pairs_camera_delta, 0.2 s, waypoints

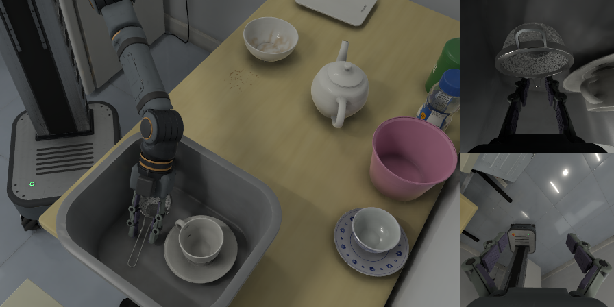R -682 40 786, -5 58 81, -98 12 -15, 106. L -178 158 996, -21 91 36, 95 28 -14, 31. Camera 940, 5 -58 -81

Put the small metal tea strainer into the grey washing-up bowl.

R: position x=+0 y=+0 z=+0 rotation rx=-0.1 ry=+0.0 rz=+0.0 | L: position x=+0 y=+0 z=+0 grip=+3
